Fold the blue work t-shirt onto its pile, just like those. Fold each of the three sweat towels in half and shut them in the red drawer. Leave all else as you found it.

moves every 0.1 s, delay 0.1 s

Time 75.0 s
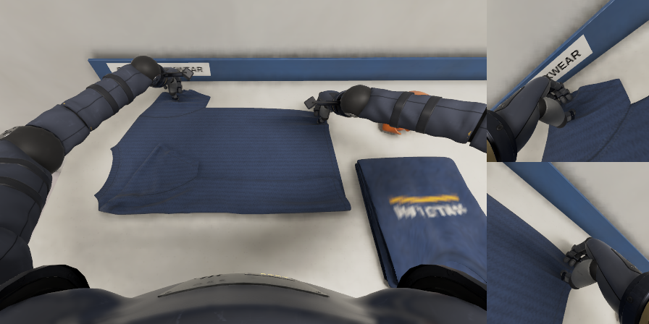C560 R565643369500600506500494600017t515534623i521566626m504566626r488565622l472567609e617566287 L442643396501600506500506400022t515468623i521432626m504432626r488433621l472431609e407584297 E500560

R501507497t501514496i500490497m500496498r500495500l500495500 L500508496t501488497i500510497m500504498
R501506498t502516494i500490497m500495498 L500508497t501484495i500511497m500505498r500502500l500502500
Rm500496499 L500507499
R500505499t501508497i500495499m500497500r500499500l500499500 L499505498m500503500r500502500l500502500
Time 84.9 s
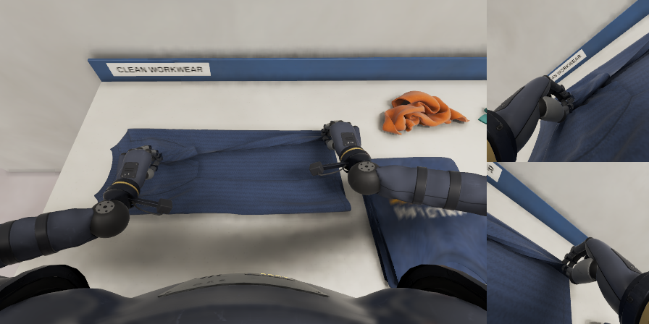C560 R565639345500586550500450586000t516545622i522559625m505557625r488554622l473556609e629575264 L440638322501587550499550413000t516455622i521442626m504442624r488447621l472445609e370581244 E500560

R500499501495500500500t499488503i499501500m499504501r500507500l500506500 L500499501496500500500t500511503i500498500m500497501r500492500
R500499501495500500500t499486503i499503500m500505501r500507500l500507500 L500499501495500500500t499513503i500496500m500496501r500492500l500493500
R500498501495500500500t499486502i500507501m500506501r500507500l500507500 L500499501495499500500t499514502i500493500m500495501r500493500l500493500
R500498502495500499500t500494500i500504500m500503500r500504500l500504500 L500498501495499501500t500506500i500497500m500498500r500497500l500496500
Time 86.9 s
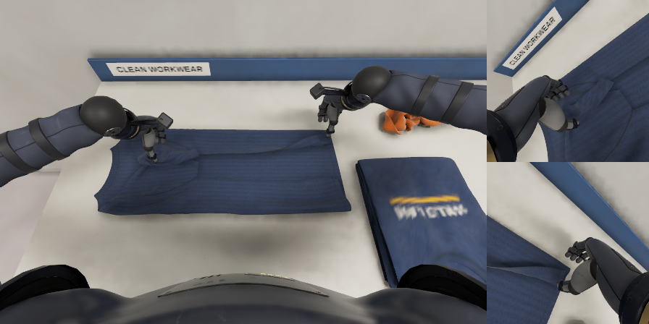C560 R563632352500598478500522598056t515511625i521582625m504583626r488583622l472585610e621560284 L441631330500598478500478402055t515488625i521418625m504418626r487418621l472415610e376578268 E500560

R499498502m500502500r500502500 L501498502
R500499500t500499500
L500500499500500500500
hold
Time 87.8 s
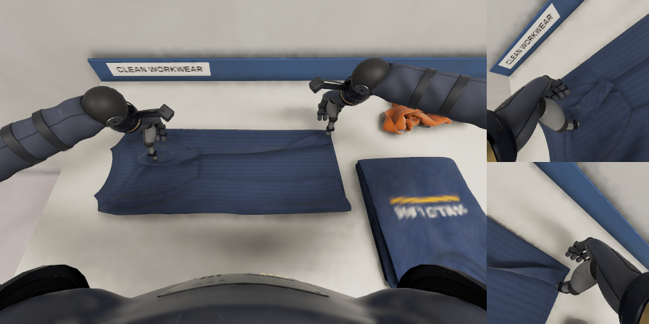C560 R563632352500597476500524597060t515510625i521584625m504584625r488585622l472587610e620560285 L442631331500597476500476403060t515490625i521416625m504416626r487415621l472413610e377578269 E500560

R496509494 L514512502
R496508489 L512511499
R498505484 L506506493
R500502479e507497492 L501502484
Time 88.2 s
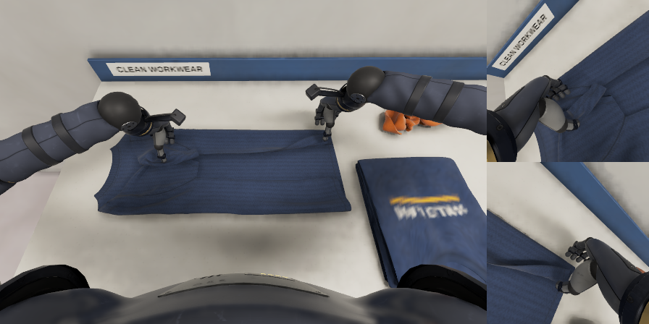C560 R561636348500597476500524597060t515510625i521584625m504584625r488585622l472587610e621561284 L447635331500597476500476403060t515490625i521416625m504415626r487415621l472413610e380582271 E500560

R500500475 L499500475
R500500474 L498500471
R500501475 L498501471
R500502478 L497501472
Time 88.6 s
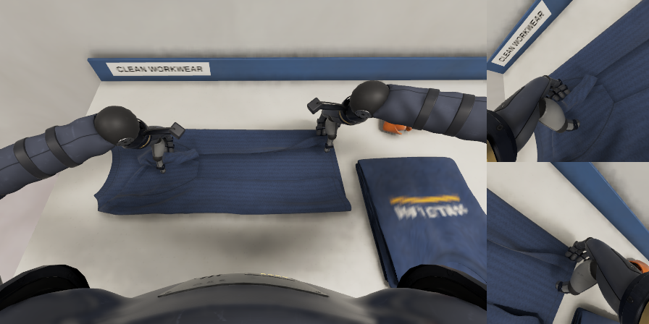C560 R561636338500597476500524597060t515510625i521584625m504584625r488585622l472587610e625560279 L447636321500597476500476403060t515490625i521416625m504415626r487415621l472413610e376581266 E500560

R500502480 L496501470
R501502480 L495502470
R501503480 L494502470
R501503481 L495501473
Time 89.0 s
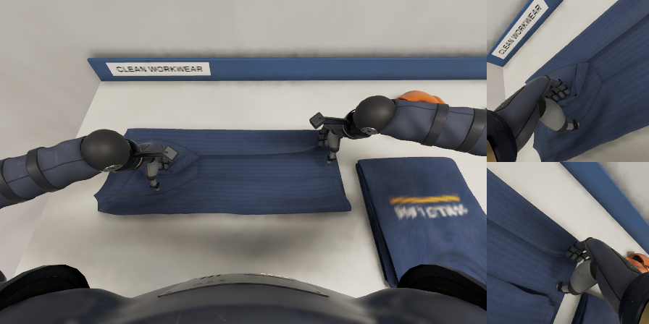C560 R561636330500597476500524597060t515510625i521584625m504584625r488585622l472587610e627561275 L445636309500597476500476403060t515490625i521416625m504415626r487415621l472413610e373578259 E500560

R501502483 L496501477
R501501485500499500500 L497501485499502500500
R500499486500497500500 L499499492499505500500
R499496487501495500500 L501495498500509500500
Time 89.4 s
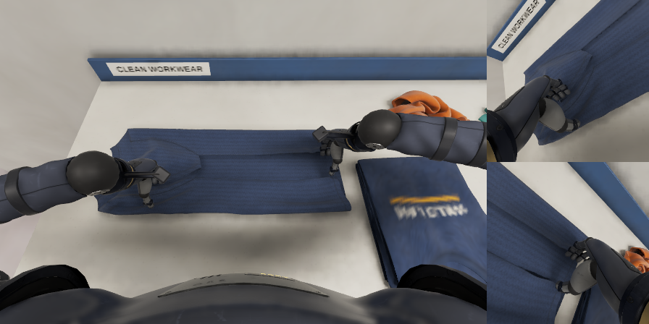C560 R562637321500597476499524597060t515510625i521584625m504584625r488585622l472587610e630561270 L443637299499597476498476403060t515490625i521416625m504415626r487415621l472413610e369574253 E500560

R499491488502492500500 L504490502500512500500e500492504
R500487489502490500500 L507487505500515500500
R500486489502490500500 L509486506499515500500
R500488489502489501500 L510486506500514500500
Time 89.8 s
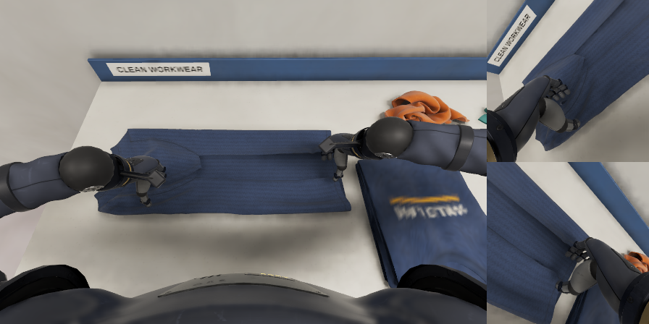C560 R562633316503598479487521597060t515510625i521584625m504584625r488585622l472587610e633559265 L445632300494597476479476405060t515490625i521416625m504415626r487415621l472413610e369572255 E500560

R500491490502487502500 L510488506502513499500
R500492490503486502500 L510490506503512498500
R501493489503486502500 L510491507504511497500
R501493489503486502500 L511491508504511497500
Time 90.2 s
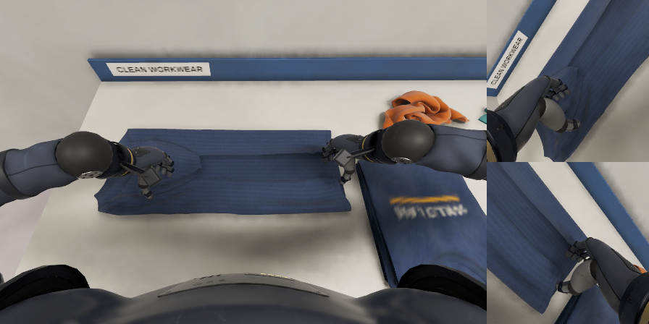C560 R562629312505599484468516593060t515510625i521584625m504584625r488585622l472587610e636556257 L449627303492598480461479410060t515490625i521416625m504415626r487415621l472413610e370572257 E500560

R501494489503486502500 L513491509504511497500
R501494489503485503500 L515492510504511497500
R502494490503485503500 L515492510504510497500
R502494490503486502500 L516492511504510497500
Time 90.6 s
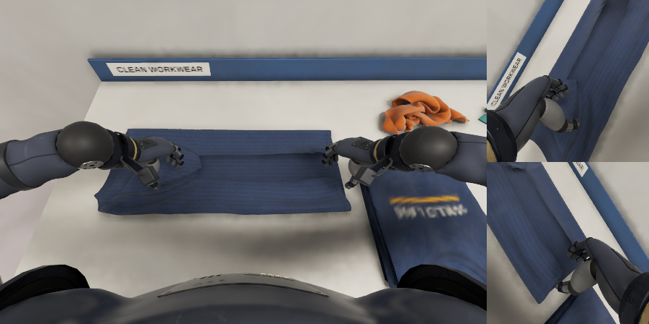C560 R562627308505599489450512586060t515510625i521584625m504584625r488585622l472587610e638554250 L455624307493599487447485416060t515490625i521416625m504415626r487415621l472413610e371573260 E500560

R502495490503486502500 L516492512504511497500
R502496490503485502500 L517493513504511497500
R503497490503485502500 L518494514504511497500
R503498491502486502500 L519495514504511498500
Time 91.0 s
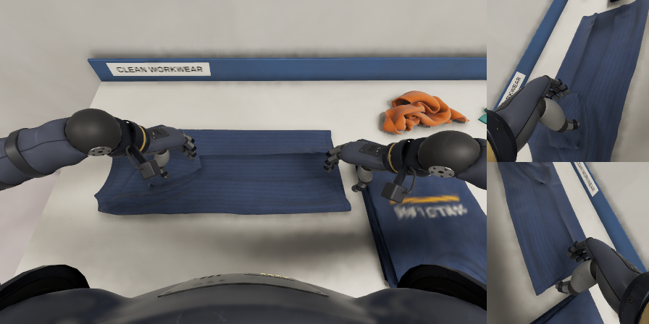C560 R563624303503600496429505571060t515510625i521584625m504584625r488585622l472587610e640552241 L463621313496600494432493427060t515490625i521416625m504415626r487415621l472413610e375576267 E500560

R503498491502487502500 L519496513504510498500
R502499493502489502500 L516496511503508498500
R501500495502492502500 L511497509502505498500
R501500497501495501500 L506499505501503499500
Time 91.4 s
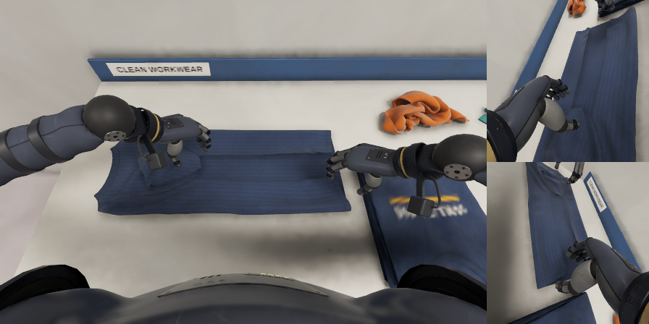C560 R564624300501600499419501558060t515510625i521584625m504584625r488585622l472587610e640551237 L470619318499600499423498436060t515490625i521416625m504415626r487415621l472413610e378578272 E500560

L502500502
hold
hold
R500500499500499500500 L506500501500501499500
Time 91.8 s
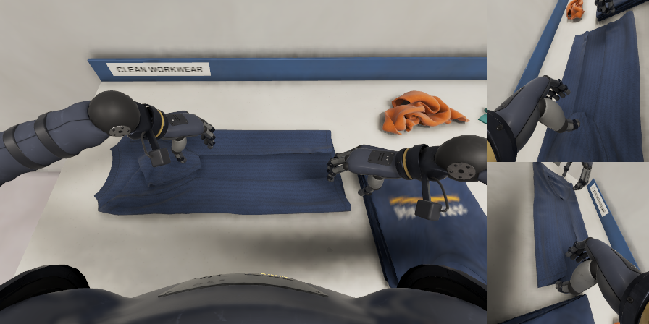C560 R564624299500600500416500554060t515510625i521584625m504584625r488585622l472587610e640551236 L472619320499600500421499438060t515490625i521416625m504415626r487415621l472413610e380578273 E500560

R500500499500497500500 L513500503t500499500m500501500
R500500498500496500500 L523500506500503500500t500500499e516506520
R500500498500494501500m500499500r500499500 L531500508501504500500r500501500l500501500
R500501498500493501500 L536501509501504499500i500501500
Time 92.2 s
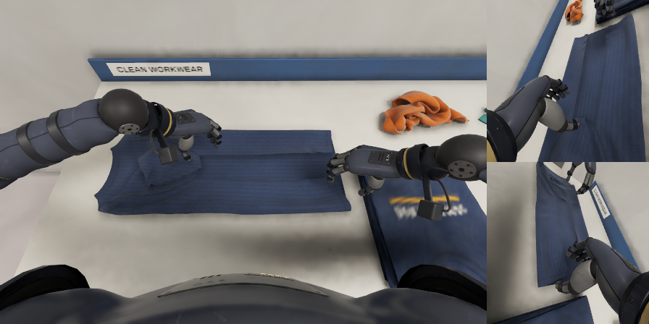C560 R564624299500600500414500550060t515510625i521584625m504584625r488585622l472587610e640551236 L479619322500600500419500441059t515490624i521416625m504416626r487415621l472413610e387581281 E500560

R500501497500492501500 L537501510500504499500
R499501496500492501500 L537501510500505499500
R499502497500492500500l501499500 L537501510501505499500t500499501
R499502497500492500500t500501500i500499500 L537503510501505499500
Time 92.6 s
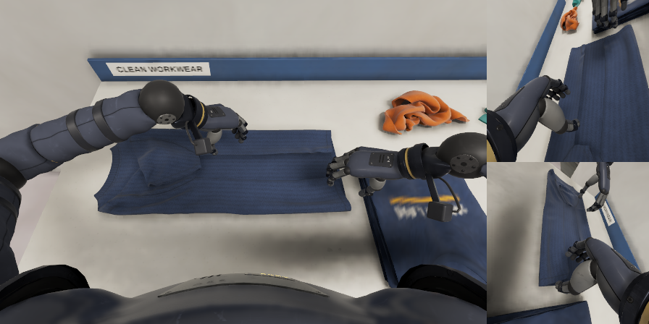C560 R564624297499600500408498540059t515510625i521584625m504584626r488584622l472587610e640551237 L495619326501600500415501447059t515490624i521416625m504416626r488416621l472414610e400585291 E500560

R499502497500492501500r500499500 L536503511501505499500i500501500m500501500
R499503497500492501500 L535503511501505499500
R499503497500492501500 L534503510501505499500r500501500l500501500
R499503498500492501500m500499500 L534504510501504499500t500496500i500502500m500501500
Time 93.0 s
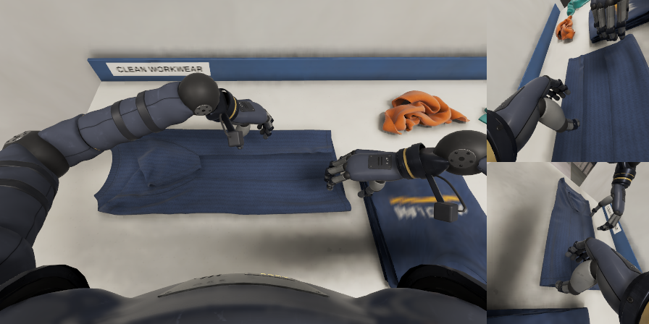C560 R563625296498600500404498528058t515510625i521583625m504584626r488583622l473586610e640551238 L511621331502600501412503453058t515489625i521417625m504417626r488416621l472414610e414587299 E500560

R498504498500492500500l500499500 L533504511501504499500t500499500i500501500
R498504498500492500500t500505500i500497500m500498500 L533504511501505499500t500496500i500503500m500502500
R499504498500492501500t500501500i500499500m500499500r500499500 L532504511500505499500t500501500i500499500m500500499e530496510
R499504498500493501500 L532505511500505499500i500499500
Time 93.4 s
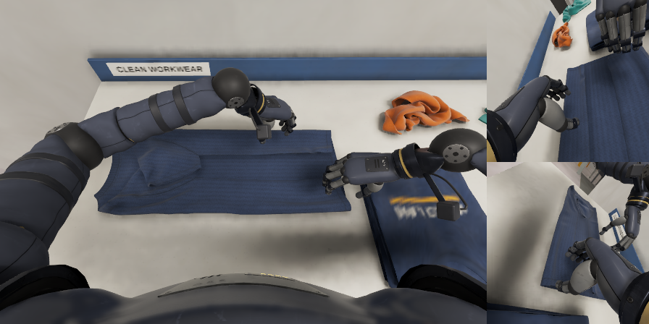C560 R563627295497600500401497516055t515512625i521582625m504582626r488583622l473585610e640552241 L526623335503600501409504460053t515487625i521419625m504418626r488417621l472415610e428587303 E500560

R498505498500493501500 L531506511501504499500i500499500r500501500
R498505498500492501500 L531506511501504499500
R498505498500492500500 L531506511501505499500m500500501
R497506499500495500500 L532508512
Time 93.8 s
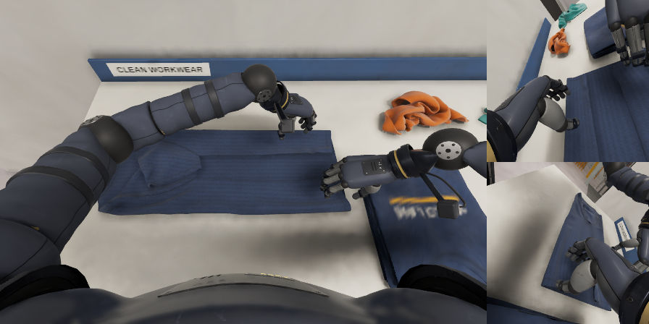C560 R562629294495600500400495504056t515512625i521582625m504582626r488583622l473584610e639554245 L540625341504600501406505466056t515488625i521418625m504418625r488417621l472415610e442587306 E500560

R497508499500497500500 L533512512
R496511499 L533516513e536491502
R496513499e498501509 L531521512e534486503
R496516499 L522523510501500499500e526489501
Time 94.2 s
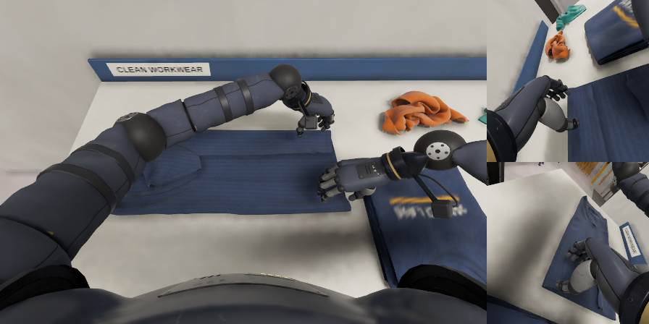C560 R560634294495600499400495500056t515512625i521582625m504582626r488583622l473584610e638555248 L554631346505600501405505468056t515488625i521418626m504418626r488418622l472415610e458583307 E500560

R498517500 L511523506e517496499
R499517499 L503519503e508500498
R499513499 L500515500e504501499
R499508500 L500508499
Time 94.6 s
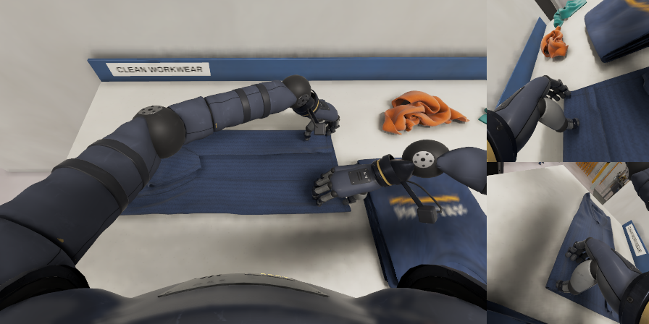C560 R560641294495600499400495500056t515512625i521582625m504582626r488583622l473584610e638556251 L559641348505600501405505468056t515488625i521418626m504418626r488418622l472415610e464582306 E500560

R500503500 L500502500
hold
Rt499501500
Lt500500499m500501499
L500502500
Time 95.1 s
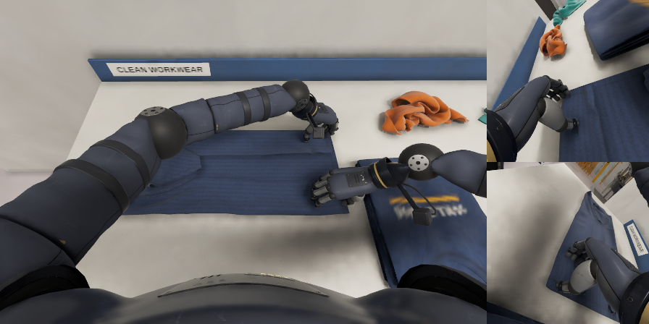C560 R560642294496600500400496500056t515511624i521582625m504582626r488583622l473584610e637557252 L559642348505600502405506468056t515488625i521418626m504418625r488418621l472415610e464582306 E500560

R500502500 L500503500
hold
L500502500t501500500m500499501
Rt499501500 L500503500
R500502500 L500503500
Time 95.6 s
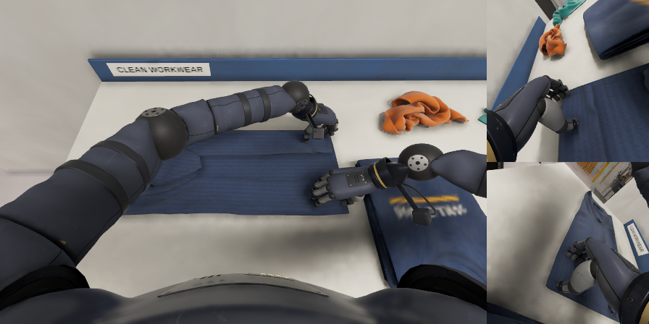C560 R560642294496600500400496500056t515511624i521582625m504582626r488583622l473584610e638557252 L559643348505600502405506468056t514489624i521418626m504418626r488418622l472415610e464582306 E500560

L500504500
Rt499503500i500498500m500498500r500498500l500499500 Lt501498501i500502500m500502500r500502500l500502500
R499502500t500508500i500496500r500494500l500494500 L499504500t501492500i500504499r500506500l500507500
R498503500t501518498i500491499m500495499 L498504500t502484499i500508499m500504499
R498502500t502527495i500486498m500492498r500495500l500495499 L497504500t503474496i500512499m500507499r500505500
R498502500t502525494i500487498m500491498r500495500l500495499 Lt503474495i500513499m500508499r500504500l500504500
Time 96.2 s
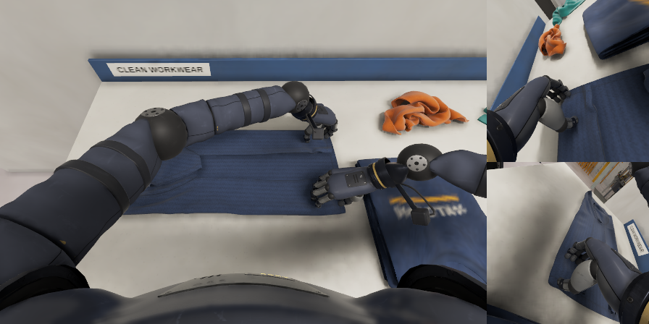C560 R559642294496600500400496500034t516526623i521573625m504577625r488577622l473578610e637557253 L559643348505600502405505468037t515476623i521426625m504422625r488423622l472422610e463583306 E500560

R498502500t501515497i500490499m500492499r500493500l500493500 L498504500i500510499m500508499r500506500l500506500
R498501500t500503500i500496500m500495500r500493500l500493500 Lt500493498i500506499m500506499r500507500l500507500
R497501500t499495502i500500501m500498500r500496500l500497500 L497503499t500502501i500502500m500503500r500504500l500504500
R497502500t499489503i500504501m500501501r500500499l500501500 L497503499t499511503i500498501m500500501r500501500l501500500
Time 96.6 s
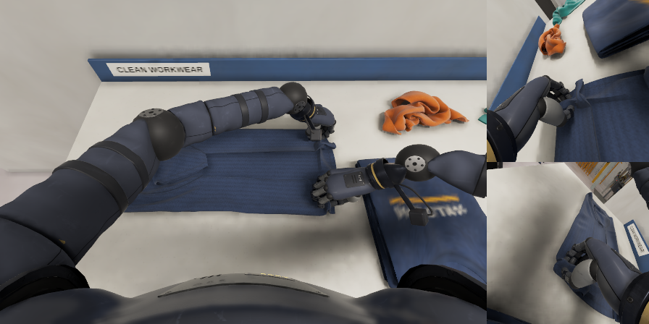C560 R558643294496600500400496500015t516538621i521565624m504569624r488569622l473571609e637557253 L558643348506600502405506468015t516461620i521434624m504430624r488430622l472429610e462583306 E500560

R497502500t499485503i500506501m500502501r500503500l500504500 L497503500t499516504i500495501m500498501r500497500l501497500
R498502500t499487503i500504501m500500501r500501500l500501500 L497504500i500497501m500500501r500499500l500499500
R498503500t499489503i500503501m500500501 L496505500t499512503i500497501
Rt499494502i500499501m500498501r500497500l500497500 L496506500t500507503i500500501m500502501r500503500l500502500
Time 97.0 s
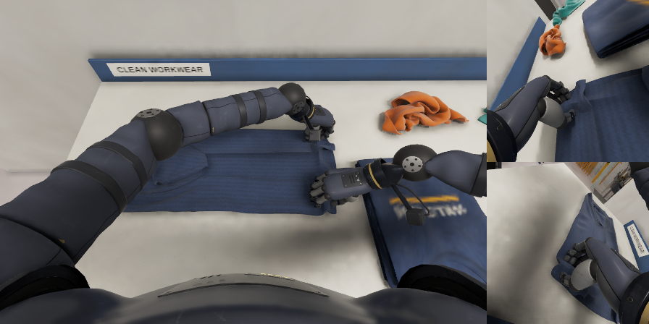C560 R557643294495600500400495500027t515528623i521570625m504570625r488571622l473573609e637558255 L558643348506600502405506468026t515471623i521430625m504429625r488429622l472427610e461583306 E500560

R499504500t500503500i500497499m500499500r500495500l500495500 L496506500t500498501i500503500m500501500r500505500l500505500
R499504501t501514497i500491498m500496499r500495500l500495500 L496506500t502487497i500509498m500504499r500505500l500506500
R499503501t502524492i500487496m500494498r500496500l500496500 L496506501t503478492i499514496m500508497r500505500l500506500
R498503501t502521493r500497500l500497500 L497506501r500504500
